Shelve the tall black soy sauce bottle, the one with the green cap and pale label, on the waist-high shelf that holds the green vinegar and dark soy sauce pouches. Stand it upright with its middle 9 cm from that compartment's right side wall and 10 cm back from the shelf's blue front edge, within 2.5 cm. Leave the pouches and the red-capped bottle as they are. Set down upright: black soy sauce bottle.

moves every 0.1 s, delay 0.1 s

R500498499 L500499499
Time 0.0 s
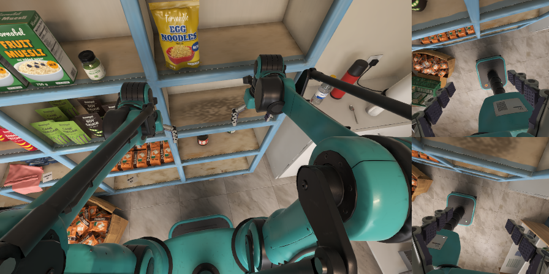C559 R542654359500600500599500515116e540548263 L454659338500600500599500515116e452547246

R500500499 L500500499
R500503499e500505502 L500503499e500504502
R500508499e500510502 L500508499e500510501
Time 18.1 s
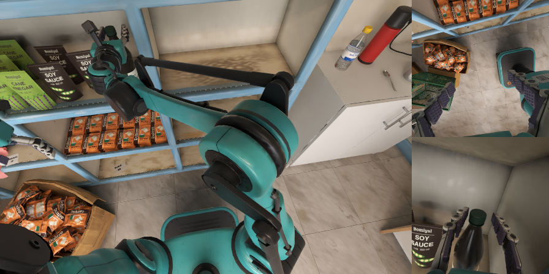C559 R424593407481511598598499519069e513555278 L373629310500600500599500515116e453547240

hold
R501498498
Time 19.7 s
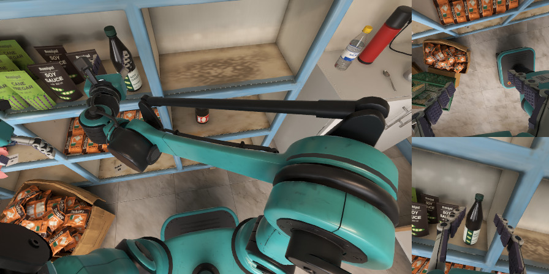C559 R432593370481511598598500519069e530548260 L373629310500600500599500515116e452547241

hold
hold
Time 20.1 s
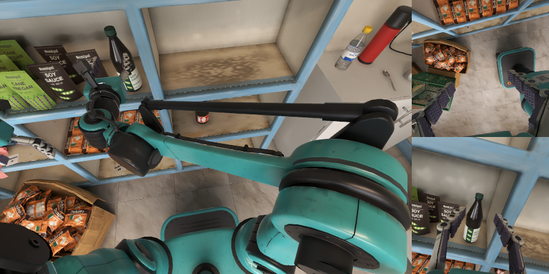C559 R432593369481511598598500519069e530548260 L373629310500600500599500515116e453547241

hold
hold
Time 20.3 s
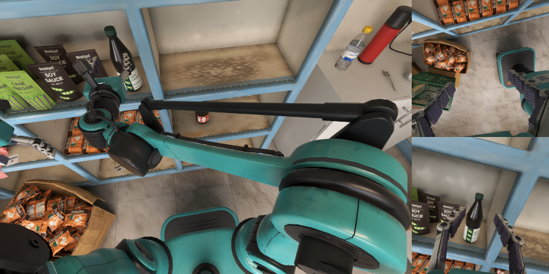C559 R432592369481511598598500519069e530548260 L373629310500600500599500515116e453547241

hold
R502498499
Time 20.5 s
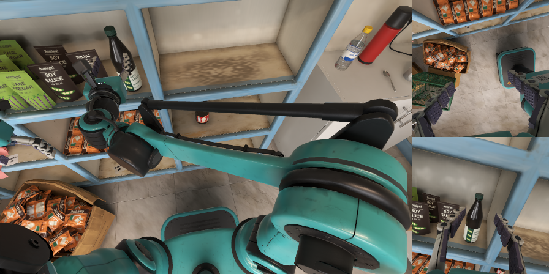C559 R432592369481511598598500519069e530548260 L373629310500600500599500515116e453547241

hold
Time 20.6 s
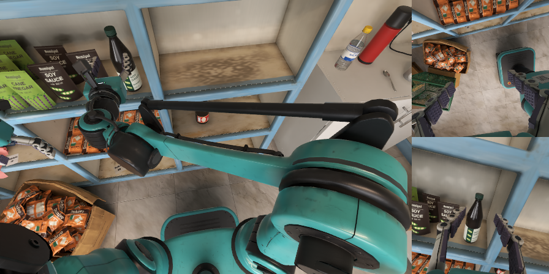C559 R432592369481511598598500519069e530548260 L373629310500600500599500515116e453547241

hold
hold
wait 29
done
